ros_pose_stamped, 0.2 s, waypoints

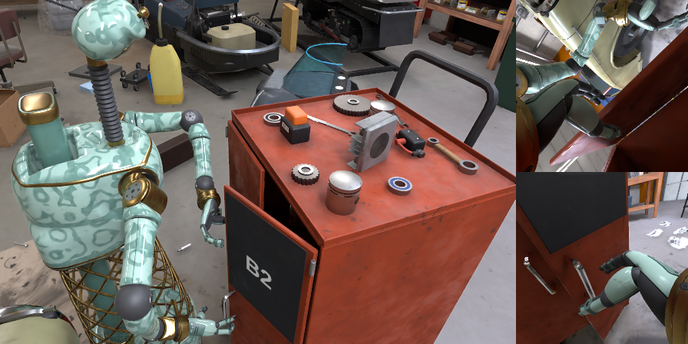R 185 -314 562, 64 52 -57, 61 -79 -5, 72, tips 13 -4 105, 17 79 107, 3 83 106. L 246 -269 814, 43 -90 0, 90 43 0, 56, tips 13 -5 105, 18 -74 106, 4 -73 105. Camera -5 -886 1502, 38 71 -59, 89 -46 2
right_pose: {position: {x: 0.1851, y: -0.3137, z: 0.5617}, orientation: {x: -0.843, y: -0.274, z: -0.432, w: 0.169}}
right_gripper: {position: 0.0724}
right_thumb: {thumb_x: 0.0129, thumb_y: -0.0040, thumb_z: 0.1048}
right_index: {index_x: 0.0173, index_y: 0.0791, index_z: 0.1070}
right_middle: {middle_x: 0.0032, middle_y: 0.0830, middle_z: 0.1057}
left_pose: {position: {x: 0.2459, y: -0.2689, z: 0.8141}, orientation: {x: 0.377, y: 0.600, z: -0.377, w: 0.597}}
left_gripper: {position: 0.0559}
left_thumb: {thumb_x: 0.0127, thumb_y: -0.0051, thumb_z: 0.1047}
left_index: {index_x: 0.0177, index_y: -0.0737, index_z: 0.1056}
left_middle: {middle_x: 0.0036, middle_y: -0.0734, middle_z: 0.1053}

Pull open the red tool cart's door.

right_pose: {position: {x: 0.1872, y: -0.3204, z: 0.5651}, orientation: {x: -0.827, y: -0.318, z: -0.405, w: 0.224}}
right_gripper: {position: 0.0725}
right_thumb: {thumb_x: 0.0130, thumb_y: -0.0039, thumb_z: 0.1048}
right_index: {index_x: 0.0181, index_y: 0.0833, index_z: 0.1054}
right_middle: {middle_x: 0.0033, middle_y: 0.0831, middle_z: 0.1056}
left_pose: {position: {x: 0.2458, y: -0.2686, z: 0.8144}, orientation: {x: 0.376, y: 0.599, z: -0.377, w: 0.597}}
left_gripper: {position: 0.0564}
left_thumb: {thumb_x: 0.0129, thumb_y: -0.0047, thumb_z: 0.1047}
left_index: {index_x: 0.0177, index_y: -0.0739, index_z: 0.1056}
left_middle: {middle_x: 0.0036, middle_y: -0.0729, middle_z: 0.1053}
